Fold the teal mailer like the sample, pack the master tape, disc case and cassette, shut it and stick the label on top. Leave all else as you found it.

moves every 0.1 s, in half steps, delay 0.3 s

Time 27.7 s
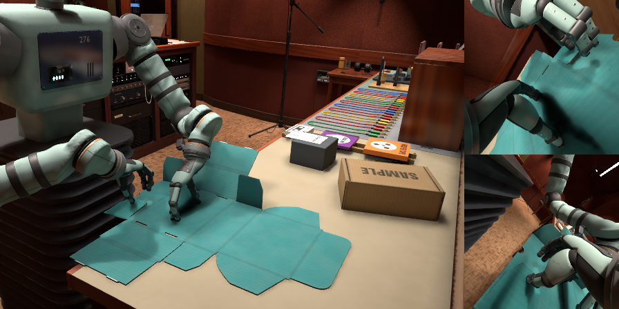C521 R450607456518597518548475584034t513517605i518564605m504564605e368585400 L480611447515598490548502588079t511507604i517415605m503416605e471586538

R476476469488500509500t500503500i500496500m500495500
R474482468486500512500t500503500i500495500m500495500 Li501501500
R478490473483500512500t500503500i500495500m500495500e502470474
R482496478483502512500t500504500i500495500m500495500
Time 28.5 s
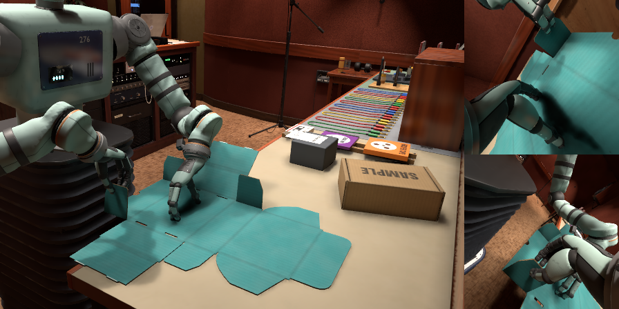C521 R441598443508600502551495586011t513528605i518552605m504551605e366571387 L480611447515598490548502588079t511507604i517415605m503416605e471586538

R498498496t500505500i500495500m500495500
R498496496t500502500i500496500m500499500
Rt500506498i500497499m500498499
R501498498t501511495i499495497m500497497 Li501501501
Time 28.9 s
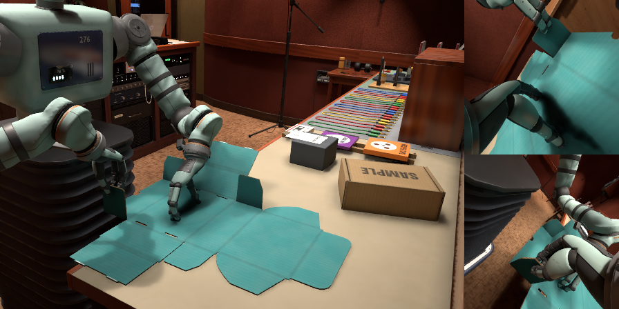C521 R439598441504600497551500586001t513531605i518546606m504545606e367569385 L480611447515598489548502588079t511507604i517415605m503416605e471586538

R511492493t501514494i499493496m500495497
R523484487502500504500
R535482481504500505500i499492497m500494498
R541484476505500506500m501494497
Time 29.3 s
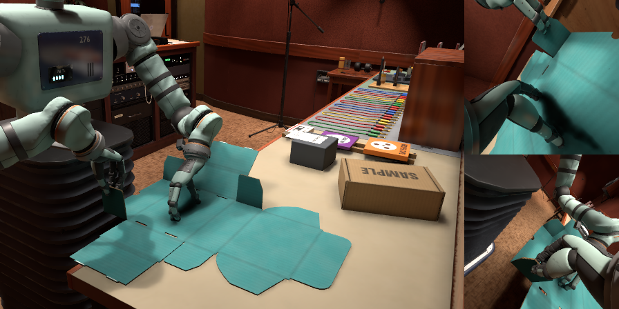C521 R440598441504600497551500586000t513533604i518544605m503545605e368569385 L480611447515598490548502588079t511507604i517415605m503416605e471586538

R545492474504500508500
R546500473504500508500e539498502 L500514503503500500500
R545510474502500507500
R542518475504500505500
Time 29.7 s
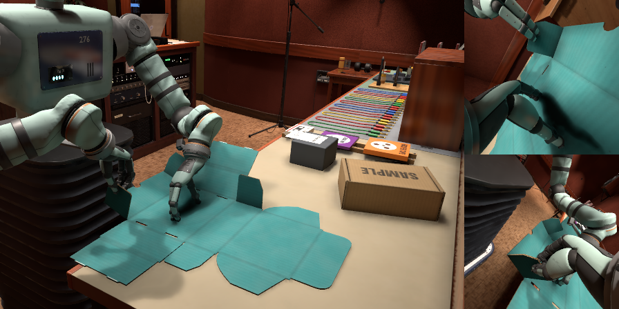C521 R447595437499600500551500586000t514534604i517544605m504545606e376565383 L480611447515598490548502588079t511507604i516415605m503416605e471586538

R536524477505500506500
R529528482504500508500
R523528487501502506500
R516526492500502503500
